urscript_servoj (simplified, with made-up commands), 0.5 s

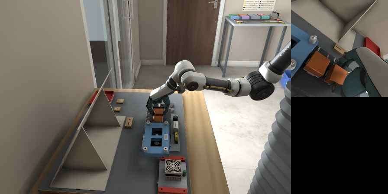R joints 13 16 93 5 -71 18, 512 -355 915, 0 0 -100, 96 -29 0, 34, tips 15 23 124, 23 71 125, 7 72 125, -10 40 60, -21 40 54. Torso joints 454. Base. Camera 703 396 1466, -15 -84 -52, -98 19 -2
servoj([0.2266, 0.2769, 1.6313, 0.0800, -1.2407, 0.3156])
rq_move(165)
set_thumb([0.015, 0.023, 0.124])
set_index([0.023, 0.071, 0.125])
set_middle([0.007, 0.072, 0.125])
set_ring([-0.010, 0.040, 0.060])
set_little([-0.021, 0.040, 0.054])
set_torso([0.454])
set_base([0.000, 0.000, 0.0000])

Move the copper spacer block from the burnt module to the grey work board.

servoj([0.2313, 0.2816, 1.6578, 0.0840, -1.2703, 0.3172])
rq_move(204)
set_thumb([0.019, 0.060, 0.110])
set_index([0.021, 0.051, 0.119])
set_middle([0.006, 0.052, 0.118])
set_ring([-0.011, 0.042, 0.056])
set_little([-0.021, 0.041, 0.051])
set_base([0.000, 0.000, 0.0003])
